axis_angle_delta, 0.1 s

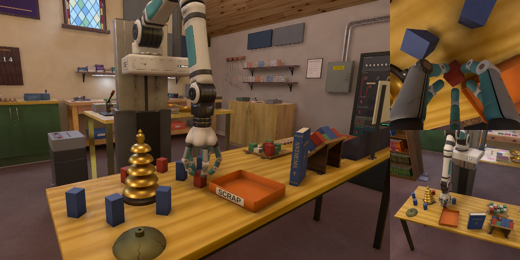R 523 55 775, -1 0 -100, 93 38 0, 47, tips 0 -31 147, 30 -10 147, 19 26 147, -18 25 146, -30 -10 147. Camera 1189 -279 1055, -89 41 -19, 42 91 2

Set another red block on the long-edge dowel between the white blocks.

position: 0.0 0.0 -0.5; gripper: 3.8; thumb: 0.0 0.5 0.0; index: -0.5 0.1 0.0; middle: -0.3 -0.5 0.0; ring: 0.2 -0.3 0.0; little: 0.5 0.2 0.0
